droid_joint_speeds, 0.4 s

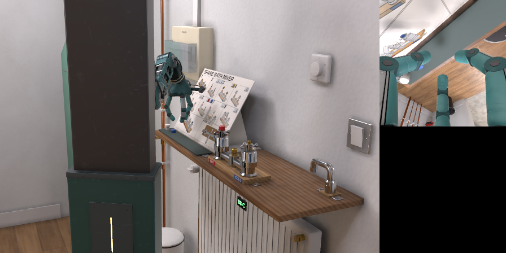R joints 5 24 93 -21 -83 -151, 552 -82 1039, -1 0 -100, -79 62 1, 41, tips 0 -29 152, 25 14 152, -25 15 153. Torso joints 843. Base. Camera -1248 -334 1458, 96 11 -24, 12 -99 0

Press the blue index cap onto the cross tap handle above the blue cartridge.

[-0.17, 0.32, -0.70, -0.03, 0.37, 0.15, 0.72, 0.000, 0.000, 0.000, 0.000, 0.000, 0.000, 0.000, 0.000, 0.000, 0.000, 0.000, 0.000, 0.000]
